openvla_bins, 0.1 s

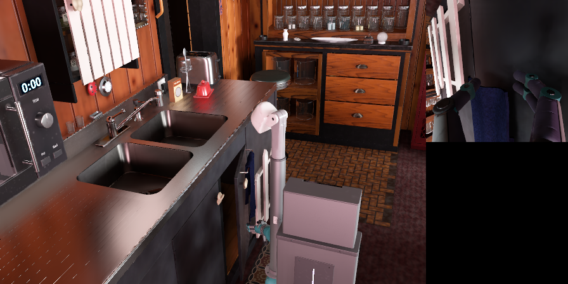R 219 445 2311, -37 -4 93, -90 24 -35, 45, tips 0 -30 122, 10 29 123, -10 29 123. Camera 1839, -7 -89 -45

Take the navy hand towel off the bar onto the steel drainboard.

129 126 138 128 128 128 108 128 128 128 128 128 128 128 128 128
